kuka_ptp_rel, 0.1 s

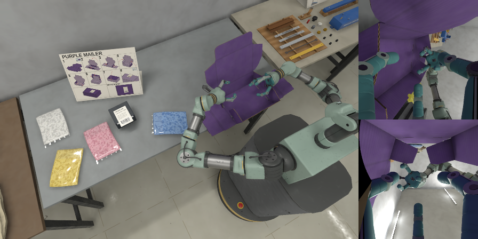R joints 42 45 -41 103 -69 66 37, 463 -77 911, -2 99 -15, -87 6 49, 72, tips 0 -44 147, 38 22 147, -38 22 147. L joints 57 52 -49 112 -89 58 -15, 504 99 945, 23 -88 -41, 61 -20 77, 73, tips 0 45 146, 38 -22 147, -39 -22 147. Torso joints 248. Base. Camera 26 657 1978, 39 -20 -90, -46 -89 0

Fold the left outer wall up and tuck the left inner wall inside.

R: PTP_REL {A1 0.30, A2 0.06, A3 0.06, A4 0.17, A5 0.02, A6 -0.01, A7 0.45}
R: GRIP(72.6)
L: PTP_REL {A1 -0.88, A2 0.28, A3 -0.43, A4 2.36, A5 -2.48, A6 -2.04, A7 2.37}
L: GRIP(72.9)
